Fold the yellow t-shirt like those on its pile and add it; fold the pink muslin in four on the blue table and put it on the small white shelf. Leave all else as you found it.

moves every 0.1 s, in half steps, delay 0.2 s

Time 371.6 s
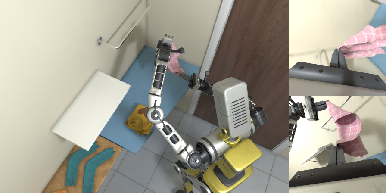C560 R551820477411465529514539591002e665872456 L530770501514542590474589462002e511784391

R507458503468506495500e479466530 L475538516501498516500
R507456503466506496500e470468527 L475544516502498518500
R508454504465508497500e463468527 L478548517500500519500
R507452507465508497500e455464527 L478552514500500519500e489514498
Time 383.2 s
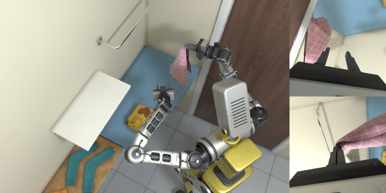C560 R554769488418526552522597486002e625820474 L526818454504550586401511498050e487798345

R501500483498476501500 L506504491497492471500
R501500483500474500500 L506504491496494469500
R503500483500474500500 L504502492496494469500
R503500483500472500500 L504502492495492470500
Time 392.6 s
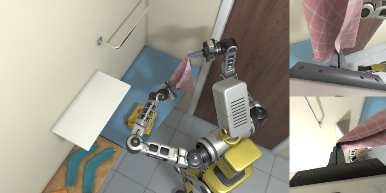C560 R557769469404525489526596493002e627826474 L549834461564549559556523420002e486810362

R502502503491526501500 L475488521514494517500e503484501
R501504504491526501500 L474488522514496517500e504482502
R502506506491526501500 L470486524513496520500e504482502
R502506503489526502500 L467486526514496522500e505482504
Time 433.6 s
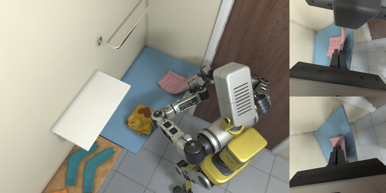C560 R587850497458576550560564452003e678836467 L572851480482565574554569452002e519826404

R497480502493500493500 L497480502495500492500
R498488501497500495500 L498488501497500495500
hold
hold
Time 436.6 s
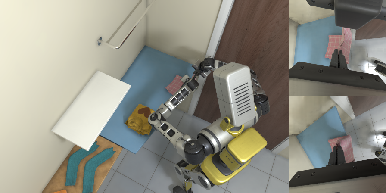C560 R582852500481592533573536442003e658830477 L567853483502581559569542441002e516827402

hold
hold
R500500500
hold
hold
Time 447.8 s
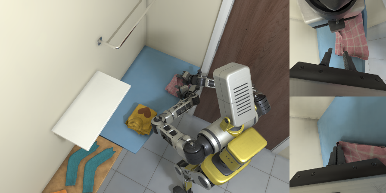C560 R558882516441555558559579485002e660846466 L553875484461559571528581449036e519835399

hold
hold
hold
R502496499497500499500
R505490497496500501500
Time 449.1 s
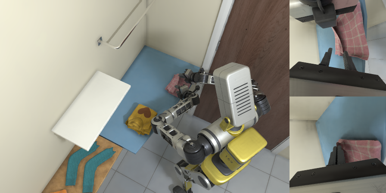C560 R561876514442561554559577476002e663842468 L553875484461559571528581449036e519835399

R507486496493502500500
R505488497
R503494498497500499500
R502498499
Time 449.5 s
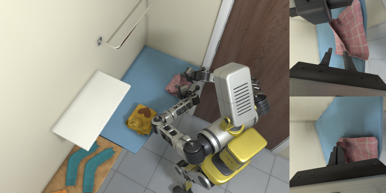C560 R562873512443564551559576472002e665840469 L553875484461559571528581449036e519835399

hold
hold
L514502500502500499500
L529506500504498499500
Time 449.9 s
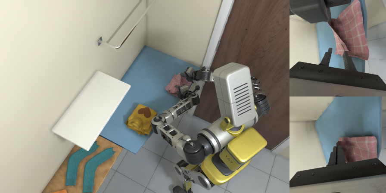C560 R563872512443565550559575471002e665839470 L553875484461559571528581449036e519835399

L533512502509494496500
L526516507513492494500e526512507
L511520517513492494500
L498518525510494493500
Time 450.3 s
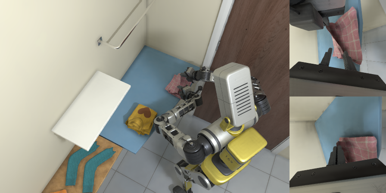C560 R563872512443564551559575471002e665839470 L558877485461556573531583453036e523837400

L487514528507494493500
L479508526504496492500
L474506522505498497500
L472502519
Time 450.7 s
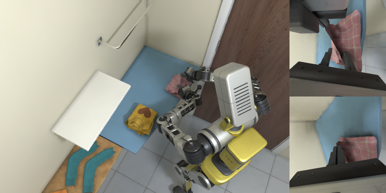C560 R563873512443564551559575471002e665839470 L558880489459553575537584460036e527838401

L474500515504500502500
L477498513504500502500
L481498510504500502500
L485496510504500502500
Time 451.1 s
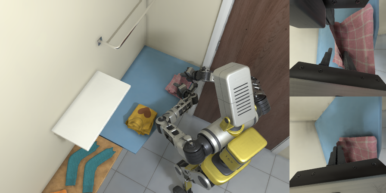C560 R563873512443564551559575471002e665839469 L552881494459551576538585463036e526838401

hold
L496498501
hold
L500500500
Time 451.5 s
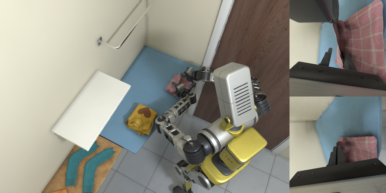C560 R563873512443564551559575471002e665839469 L549880495458549577537586465036e525838401

L500500500500500500486
hold
L500500500
hold
L499502503500500500488
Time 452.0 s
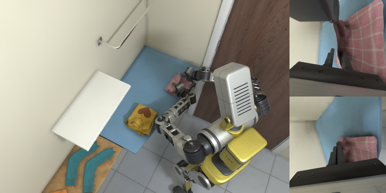C560 R563872512443564551559575471002e665839470 L549880495458549577537586465022e525838401

hold
L500502500500500500497
L500500500
L500500500500500500495
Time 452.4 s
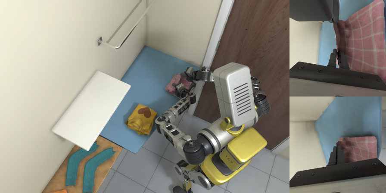C560 R563872512443564551559575471002e665839470 L549880496458549577537586465009e525838401

hold
hold
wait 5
R505492497499502498500 L505492497499500496500
R511486495498502497500 L510484493497500492500
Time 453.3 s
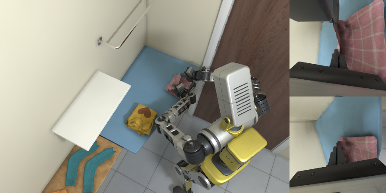C560 R563873512443565550559575471002e665839470 L549880496458549577537586465002e525838401

R513480494497502495500 L512476492496498491500
R514480493494502494500 L513474491497498488500
R516478492494502494500 L515472490496498486500
R518476491495502496500 L517468489496496483500
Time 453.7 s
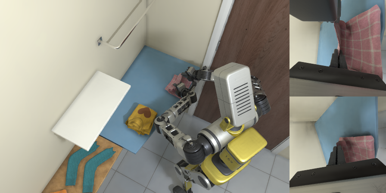C560 R564871511444566550560574470002e666838470 L550878495460551576540584464002e524837401

R519472490495502496500 L521466489496496483500e492486505
R521472489495502496500 L521464489495498482500
R523472487495502496500 L521462489495498482500
R525470486495502496500 L523460485496498483500
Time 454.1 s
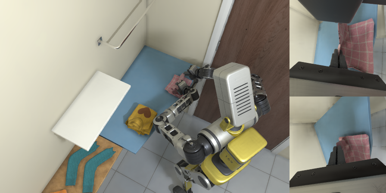C560 R568865509448570548562570466002e668835472 L555871492465558574551578463002e522835401

R526466488495502496500 L525460484497498485500
R525464486494502494500 L523460485496498486500
R525464486496502493500 L523460485496500486500
R525462486496502493500 L525460484495500489500
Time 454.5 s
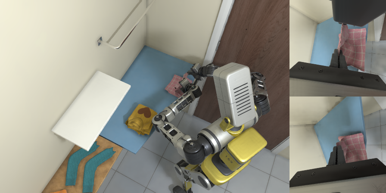C560 R574858506450573547563567462002e672831473 L559862489472564571561570461002e521833402

R526462485496502493500 L525460484497500492500
R526462485496500493500 L526462485497500495500
R523464485497500495500 L523464485497500495500
R522466486497500495500 L522466486497500495500
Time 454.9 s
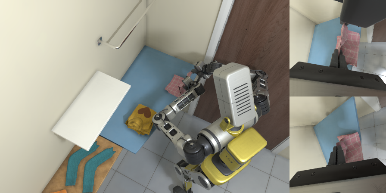C560 R579850503454577545566563459002e674827474 L565854486477568569566563459002e522831403

R520470487 L522468486
R519470490498500497500 L520470487499498498500
R517474489 L518474488499498498500
R515476490 L517478489499500498500
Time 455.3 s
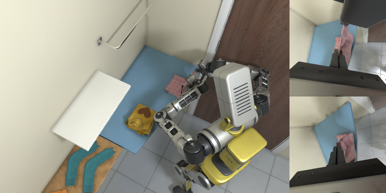C560 R584842500456579543568560458002e676823475 L570846482480570568568560458002e524829406

R515480490 L512480490
R513482491499500498500 L512480490499500498500
R512484492 L512482492
R508486495 L510486493
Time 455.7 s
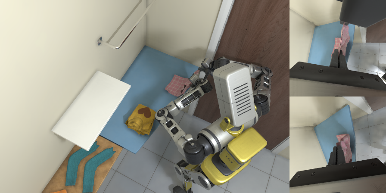C560 R587838498457580543569559458002e678820475 L573842480480571567569559458002e526827408

R505492497
R502498499
L500500500
hold
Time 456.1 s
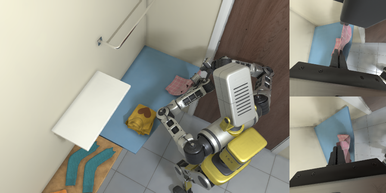C560 R589834496457580542569559458002e679818475 L575838479480571567569559458002e528826409

hold
R498508501498502497500 L500508500498500497500
R498516501497502495500 L498516501497502495500
R498522504496500493500 L497522502496502493500
R497524502496500491500 L495524503495500492500
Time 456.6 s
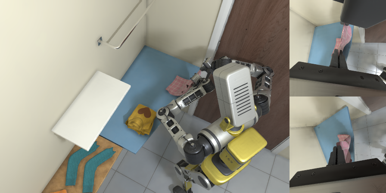C560 R589835496458580542569559458002e678819475 L575838479480572567569559458002e528827409

R493526504496502491500 L495528503495500492500
R492528505495502492500 L493530504496502491500
R492530505493502490500 L492530505495502489500e487510487
R493530507492500488500 L490532507492500488500
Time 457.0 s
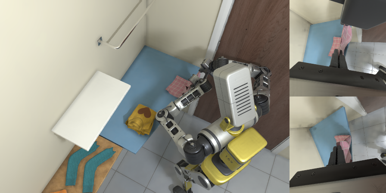C560 R588839497463584540572553455002e675820476 L575843479485575564572553455002e527829407

R489530509492500488500 L490532507492500488500
R487532509492502488500 L488532508492502488500
R483532511495502489500 L484532508493502490500
R482532512495500489500 L482534509493502490500
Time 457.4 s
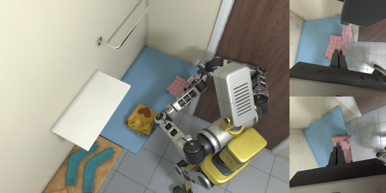C560 R586847498470589535576544452002e670822477 L573851481492579561576544452002e525832404

R482530512493500490500 L483532511493500490500
R480530513493502490500 L480530513493500490500
R480528513493502490500 L479530511493500490500
R480528513493500490500 L479528511495502489500
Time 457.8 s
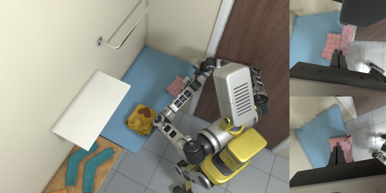C560 R582853501478593531579536450002e663824478 L569858483499582557578536449002e523835402

R482526512495500492500 L483526511495502489500
R482524512496502493500 L483524511495500492500
R483522511497502492500 L482522509496500493500
R483520511497500492500 L484520508496500493500
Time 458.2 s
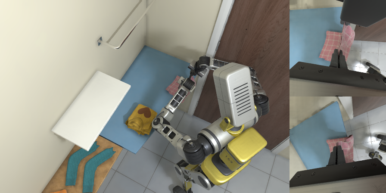C560 R578859503485595526581527447002e655826479 L565864486506585553580527447002e522837399

R487516509497500495500 L486518507497500495500
R488512508498500497500 L488514508498500497500
R493508504 L493508504499500498500
hold
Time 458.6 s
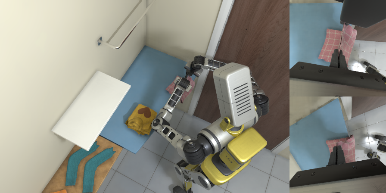C560 R575864506490597524581522446002e649826479 L562868488510586550581522446002e522837399

hold
L500498500
R500502500 L498500501499500498500
R497506502498500497500 L497504502
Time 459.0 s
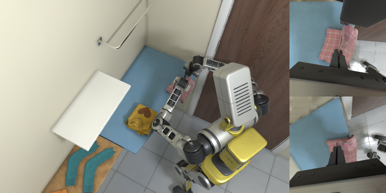C560 R574865506490597523582521446002e648826479 L561869488510586550582521446002e522837399

R493510504 L493510504498500497500
R490514507497502495500 L490516507497500495500
R488518508497502495500 L488518508497502495500
R487520509497500495500 L487520506497502495500
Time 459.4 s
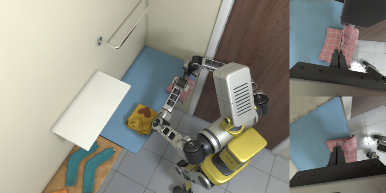C560 R573866507492597522582519446002e647827479 L560871489512587548582519446002e522837399

R485520510497500495500 L486520507497500495500
R483520511497500495500 L485522510497500495500
R482522512497502495500 L483522511496500493500
R483522511497502495500 L483522511497500495500
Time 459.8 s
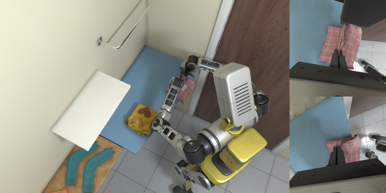C560 R570870509496598519582514445002e641827479 L557875491515587546582515445002e522838399

R483520511 L482520509497502495500
R483520511498500497500 L483520511
R483518511498500497500 L485518510498500497500
R486516512499500496500 L487516509498500497500
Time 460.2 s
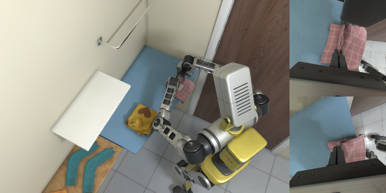C560 R566875511499599517582510444002e635827478 L553880493519588544582510444002e523838399

R488514508 L486514507
R488512508499500498500 L487512506499500498500
R490510507499502498500 L490508507499500498500
L493504504
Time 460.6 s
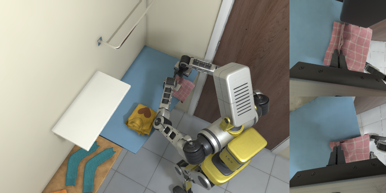C560 R563878513502599516582508444002e629826476 L551883495521588543582508444002e524837401

hold
hold
hold
hold
R497504502
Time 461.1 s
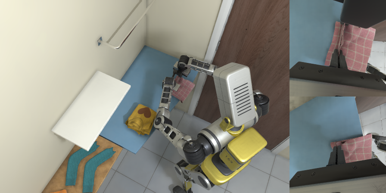C560 R562879514502599516582507443002e627826476 L549884496521588542582507443002e525837401

R495510503 L500502500499500498500
R492512505501500502500 L500502500498500497500
R492514505502500503500 L500502500
R492514505 L500502500499500498500
R490516507501500502500 L498502501499500498500
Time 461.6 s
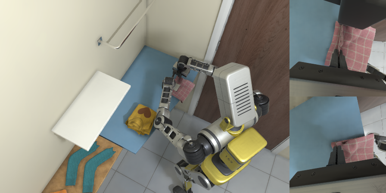C560 R561881514502599516582508443002e625826475 L549884496522588542582506444002e525837401

R492514505501500502500 L498502501498500497500
R493510504501500502515 L497502499499500498514
R494506506503500501507 L496500501499500498508
R492502505503500501509 L492500505500500500506
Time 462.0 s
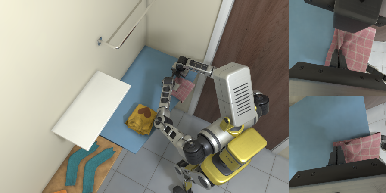C560 R559884515500599516582509443002e623827474 L549885496524588541582504443002e526836402

R492498505 L489498509
R492498505500500500509 L490498507500500500510
R489498505 L490500507
R491498504 L490500507
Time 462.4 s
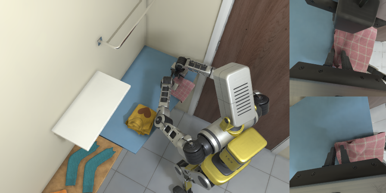C560 R558885516500598518582510443017e622827474 L547885497524588540582504443022e526835403

R495500503
hold
hold
hold
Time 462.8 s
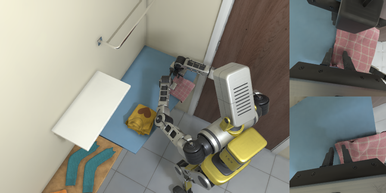C560 R556885517500598518582510443026e619825473 L545885498524588540582503443032e526834404

hold
R500498500 L498500501
R500496500 L493498504
R498492501 L486496507500500500503
R498488501 L483494507
R500486500498500501506 L484490505
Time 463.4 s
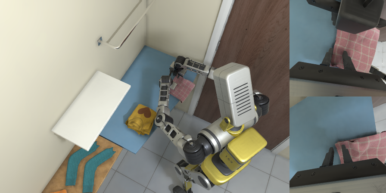C560 R556884517500598518582510443026e619825473 L545885498524588540582503443032e526834404

R500482500502500503500 L489484502502500503500
R500478500503500505500 L496478501504500507500
R502472499504500507500 L499470496505500508500
R504468499505500508505 L502464496505500508505
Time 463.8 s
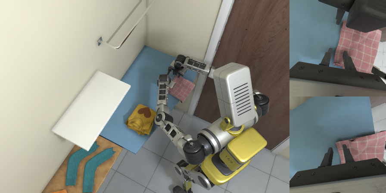C560 R556881518499598518582511443032e620825474 L542882499523588541582504443035e526832405

R504470499507500510500 L501464494507502510500
R503474498508500512500 L503470493508502512500
R507480493509502513500e545504511 L507478488510502515500
R512486490513502516505 L512484485512502518504
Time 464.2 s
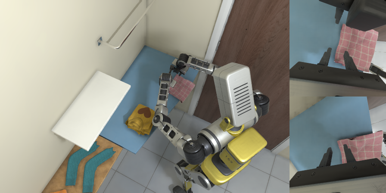C560 R556875517494597521581518444037e626825476 L542876499518588544582511444040e522832403

R521488484514500517500 L517486482513500520500e480506480
R525488476513500520500 L523486477513500520500e482508480
R532488472513502520500 L527486472513502520500
R534490468513502520505 L531490467514502522503
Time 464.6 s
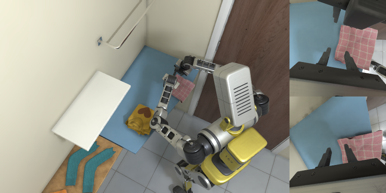C560 R559871515482594531577533446042e637827478 L544871495507585552578528444044e518834399

R536492464513500520500 L533492466514502522500
R540494462513500520500 L535492465514502522500
R541494464513502520500 L534494464514502522500
R537496466515502519505 L532496465514502522504
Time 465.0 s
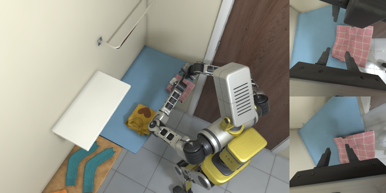C560 R566869508469586540571549449047e654831477 L551869489494579561572545447047e516837395

R534500468516500521500 L530500466514502522500
R532504469514500522500 L530502466515500523500
R534504468514502522500 L530504466516500525500
R536508467516502521506 L532506465515502523507
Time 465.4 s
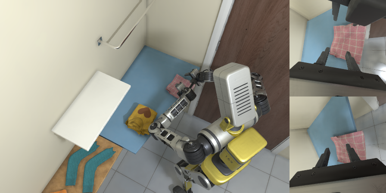C560 R574868501457575549562565455052e670833472 L558868481483570569562562452051e517840392

R536510467516500521500 L531510463515502523500
R533512471514500522500 L529514464515502523500
R530514473514502522500 L526514466515502523500
R525516476516502521500 L524516470514502522500e517510501
